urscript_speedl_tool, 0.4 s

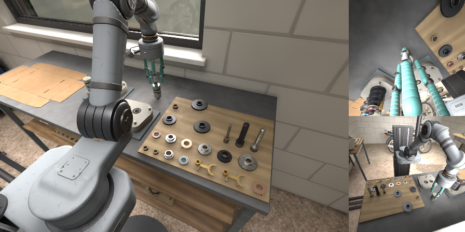R -108 457 695, 0 100 -1, 90 0 -43, 51. Base. Camera 557, -3 70 71, 100 4 0

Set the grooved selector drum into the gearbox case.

speedl(in_tool([0.000, -0.002, 0.069, 0.00, 0.00, 0.00]), a=5)
rq_move(156)
set_base([0.000, 0.000, 0.000])
